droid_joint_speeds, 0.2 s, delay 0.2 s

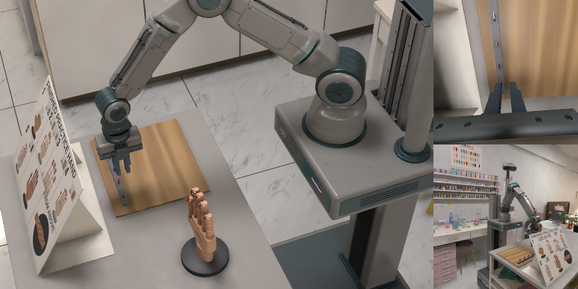R joints 32 51 24 95 -29 40 96, 589 -144 94, 0 1 -100, -100 0 0, 14. Torso joints 601. Base. Camera 796 1143 1470, -24 -66 -71, -93 35 -1

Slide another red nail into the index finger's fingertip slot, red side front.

[0.01, 0.07, -0.01, -0.08, 0.00, 0.02, -0.04, 0.87, -0.001, 0.000, 0.000, 0.00]
